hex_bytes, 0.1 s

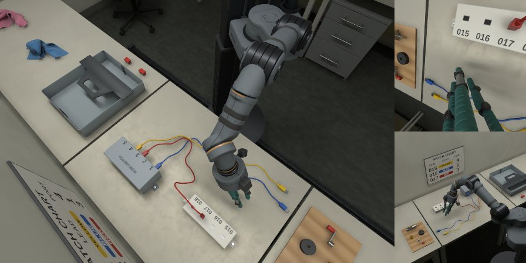R 136 831 178, 31 92 -26, -94 24 -26, 32. Base. Camera 899, -2 88 48, 100 2 0

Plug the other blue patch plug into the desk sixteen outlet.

7F87A082B8778568AAC02800800800
